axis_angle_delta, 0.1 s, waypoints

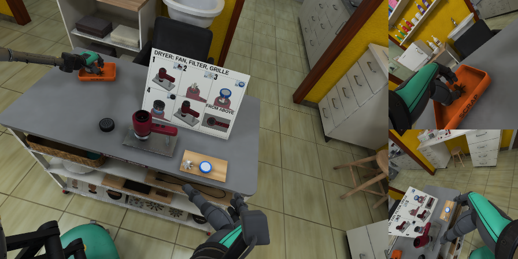R 483 -146 380, 25 83 -50, 78 -48 -39, 96, tips 15 -12 123, 21 106 124, 4 106 125, -13 107 122, -28 104 102. L 484 736 39, 24 28 -93, -68 -64 -37, 24, tips 15 -27 125, 24 -66 126, 7 -66 126, -10 -42 64, -21 -39 58. Base. Camera 322 -208 760, 44 44 -79, 83 -53 16

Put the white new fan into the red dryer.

right position: -0.1 -0.1 -0.1; rotation: -0.09 -0.74 -0.67 0.1
left position: -0.1 -0.3 2.8; rotation: -0.30 0.09 -0.95 0.3; gripper: 2.4; thumb: 0.0 0.0 0.0; index: 0.0 0.0 0.0; middle: 0.0 0.1 0.0; ring: 0.0 0.0 0.0; little: 0.0 0.0 0.2
base: 0.0 0.0 0.0
